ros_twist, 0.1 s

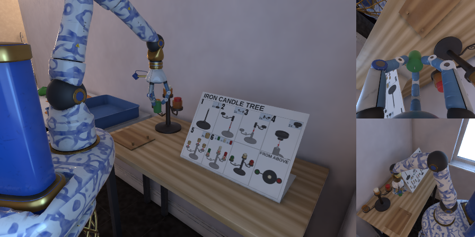R 391 -231 214, 0 0 -100, 94 -35 0, 33, tips 0 -26 146, 19 11 146, -22 13 146. Base. Camera -545 -432 511, 92 10 -37, 11 -99 1

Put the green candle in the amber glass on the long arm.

twist: {linear: {x: 0.229, y: 0.150, z: 0.009}, angular: {x: 0.00, y: -0.07, z: 0.38}}
gripper: {position: 0.018}
thumb: {thumb_x: 0.000, thumb_y: 0.000, thumb_z: 0.000}
index: {index_x: 0.000, index_y: 0.000, index_z: 0.000}
middle: {middle_x: 0.000, middle_y: 0.000, middle_z: 0.000}
cmd_vel: {linear: {x: 0.000, y: 0.000}, angular: {z: 0.00}}
